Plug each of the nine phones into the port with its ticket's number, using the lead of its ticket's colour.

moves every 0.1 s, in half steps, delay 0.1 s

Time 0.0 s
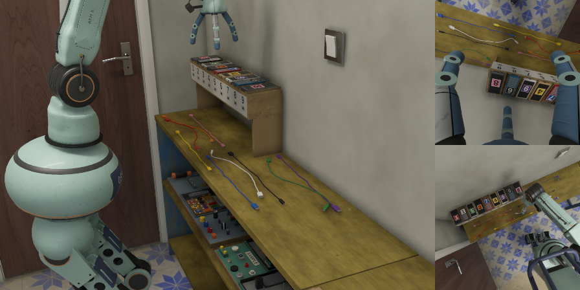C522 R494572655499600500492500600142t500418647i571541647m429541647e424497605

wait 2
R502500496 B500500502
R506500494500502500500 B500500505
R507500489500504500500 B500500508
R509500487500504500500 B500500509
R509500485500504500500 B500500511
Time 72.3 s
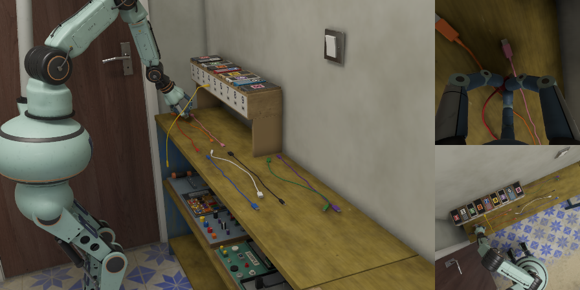C522 R457669764546585526580473447009t500484633i504502630m486509632e408537716

R484500537
R488500529
R491498521
hold
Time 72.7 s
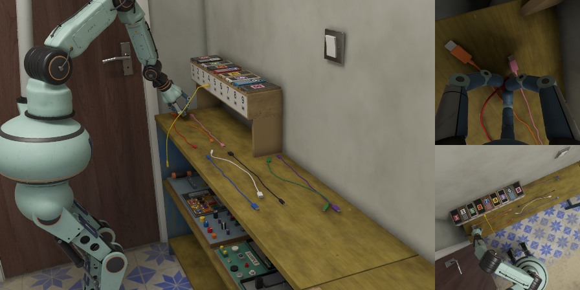C522 R454669771546585526580473447009t500484633i504502630m486509632e406538719

R498500502
hold
hold
R502500502502502500500
R506502504502506500500
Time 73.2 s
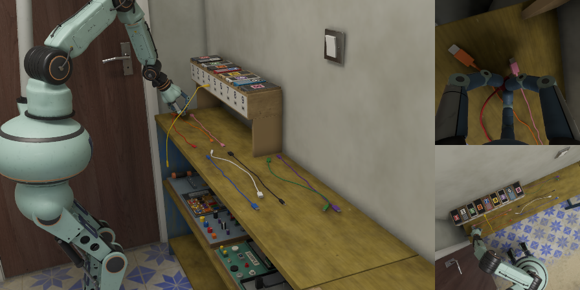C522 R454669771546585526580473446009t500484633i504502630m486509632e406538719

R513502507500512500500
R517502511500516500500t500503498m501497499
R519504513500520500500
R521504513500522500500
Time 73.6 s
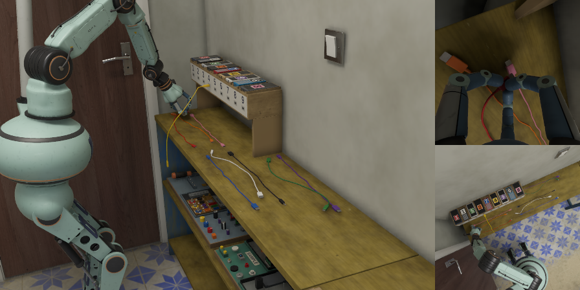C522 R457670773548585522574474439009t500484632i504502630m486509633e406541721

R521506511500518500500
R519506509500512500500
R516506507500508500500
R514508505
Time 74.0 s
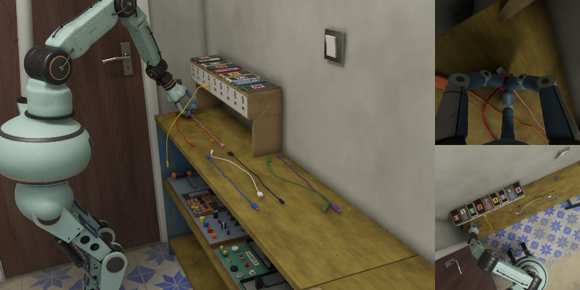C522 R461671775550585516567474430009t500484632i504502630m486509633e407545723

R510506503
R506504504
hold
hold
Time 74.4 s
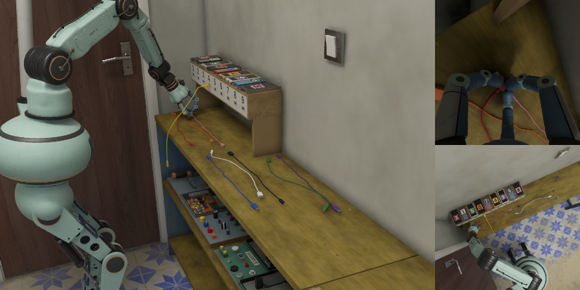C522 R463673775550585516566474430009t500484632i504502630m486509633e407546723

hold
Rt500501499m501498499
Rt500500499m501500500
Rt500498500i502501500m498501500
Rt500496500i504502500m496502500
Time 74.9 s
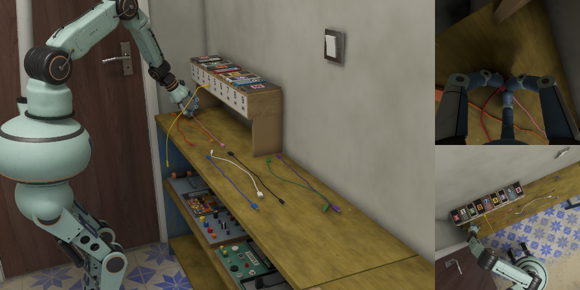C522 R463673775550585516566474430009t500484632i504503630m486509633e407546723

Rt500492501i513507501m493504500
Rt500496501i513507502m496502500
Rt500498500
Ri505503501m500499500
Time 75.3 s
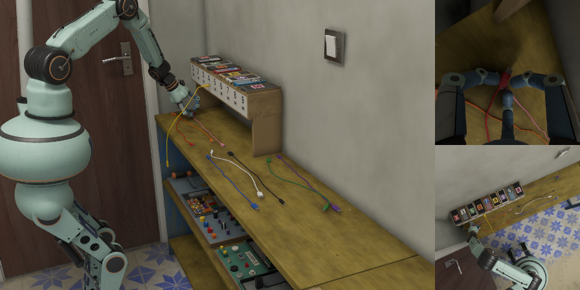C522 R463673775550585516566474430026t500478633i515509632m481512633e407546723

hold
hold
hold
hold
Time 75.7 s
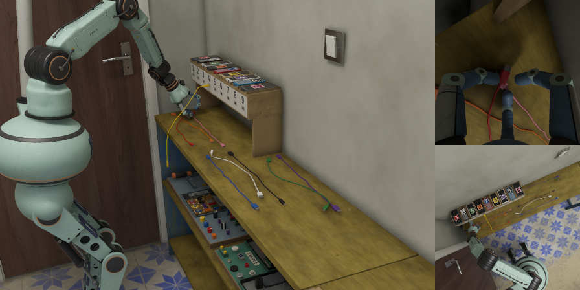C522 R463673775550585516566474430028t500477632i519511632m481511633e407546723

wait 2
R500498500
R498492498
R492482495
R484472493
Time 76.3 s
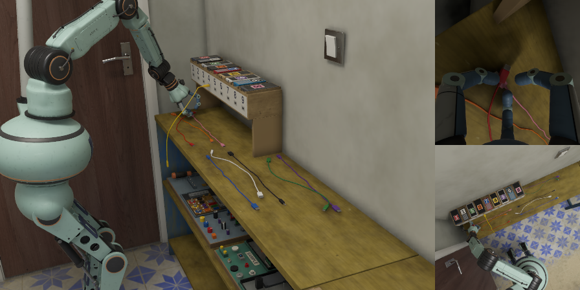C522 R463671775550585516566474430028t500477632i519511632m481511633e407545723

R475462490
R465458484
R463460482
R471470488
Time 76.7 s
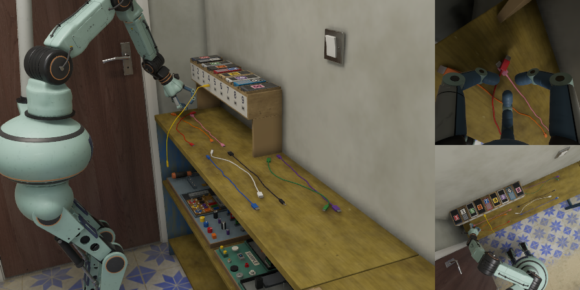C522 R456662772551585516566474430028t500477632i519511632m481511633e402535720

R484484493
hold
hold
hold
